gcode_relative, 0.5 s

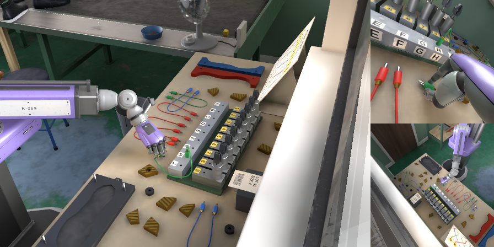R 598 271 14, 10 6 -99, 90 -43 6, 0, tips 16 35 121, 17 58 121, 6 33 80, -8 30 72, -17 30 63. Base. Camera 1142 -647 962, -34 71 -61, 92 40 -4

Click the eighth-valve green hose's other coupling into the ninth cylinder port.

G91 G1 X-6.1 Y7.9 Z11.8 A0.6 B1.8 C29.9 S0.0
M100 (thumb) 0.7 1.1 -0.9
M100 (middle) 0.5 -1.2 -5.0
M100 (ring) 0.4 -1.6 -5.1
M100 (little) -0.8 0.1 -3.7
